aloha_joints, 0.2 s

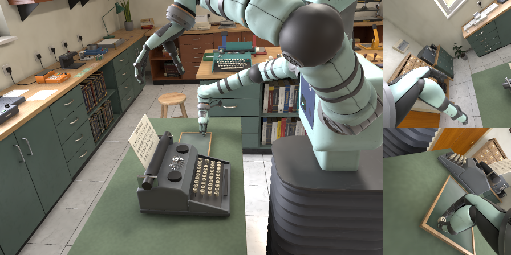R joints 38 63 -51 54 145 -82 -78, 452 -435 22, 0 0 -100, 16 99 0, 4, tips 13 27 104, 13 50 105, 6 37 60. L joints 138 72 -99 97 134 -115 115, 469 239 545, 0 0 -100, -87 -50 0, 81, tips 13 10 103, 18 -89 104, 3 -90 105. Torso joints 321. Base. Camera 306 888 746, 14 -88 -46, -99 -12 -7
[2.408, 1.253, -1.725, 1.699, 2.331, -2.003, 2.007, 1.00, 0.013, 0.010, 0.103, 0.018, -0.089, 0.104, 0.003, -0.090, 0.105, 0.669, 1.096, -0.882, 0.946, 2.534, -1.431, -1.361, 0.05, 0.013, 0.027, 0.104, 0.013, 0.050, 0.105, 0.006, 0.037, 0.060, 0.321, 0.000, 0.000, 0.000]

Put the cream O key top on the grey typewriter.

[2.408, 1.253, -1.725, 1.699, 2.331, -2.003, 2.007, 1.00, 0.013, 0.010, 0.103, 0.018, -0.089, 0.104, 0.003, -0.090, 0.105, 0.669, 1.096, -0.882, 0.946, 2.534, -1.431, -1.361, 0.00, 0.014, 0.033, 0.103, 0.014, 0.044, 0.104, 0.006, 0.037, 0.058, 0.321, 0.000, 0.000, 0.000]
